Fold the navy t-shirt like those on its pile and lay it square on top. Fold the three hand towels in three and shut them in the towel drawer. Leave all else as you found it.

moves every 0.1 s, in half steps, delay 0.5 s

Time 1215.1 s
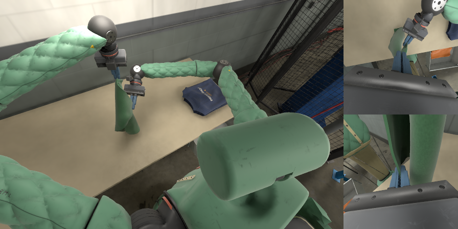C555 R461678379492543410400500509003e591649436 L450627384501600509599498514002e375588279

hold
hold
hold
hold
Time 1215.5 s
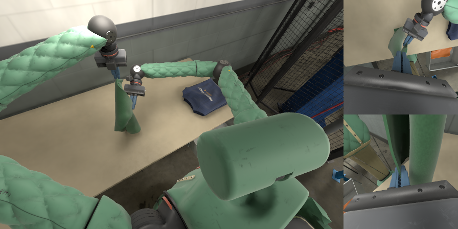C555 R461678379492543410400500509003e591649436 L450627384501600509599498514002e375588279

hold
hold
hold
R502496502 L502496498500500500500
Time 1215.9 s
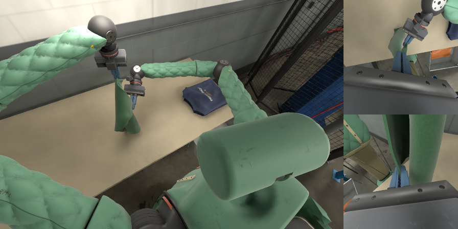C555 R461678379492543410400500509003e591649436 L450627384501600509599498514002e375588279

R504496504500502500500 L502496498500498500500
R506494508502504500500 L500496500500494500500
R508494514504504500500 L498494502500490500500
R511492520504506500500 L496494504500488500500e504496510
